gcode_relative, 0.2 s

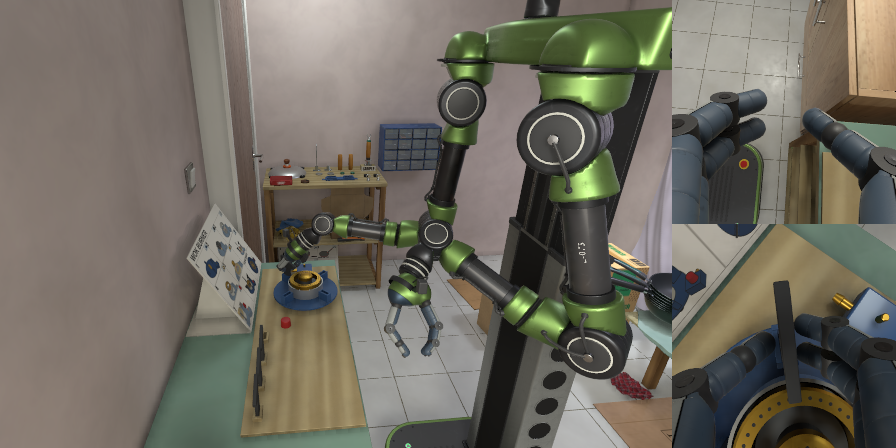R 565 -387 86, 33 -48 -81, -76 -65 7, 14, tips 0 -15 145, 12 16 147, -12 16 147. L 293 219 231, 0 67 -74, 100 0 0, 26, tips 0 22 145, 12 -21 146, -12 -21 146. Base. Camera 519 831 784, -9 -91 -40, -99 10 0

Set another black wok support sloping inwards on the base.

T1 G91 G1 X-0.2 Y0.1 Z19.6 A0.0 B0.0 C0.0 S21.2
T1 M100 (thumb) 0.0 -1.7 0.0
T1 M100 (index) 0.0 1.3 0.0
T1 M100 (middle) 0.0 1.3 0.0
T2 G91 G1 X0.0 Y0.0 Z0.0 A0.0 B0.0 C0.0 S26.1
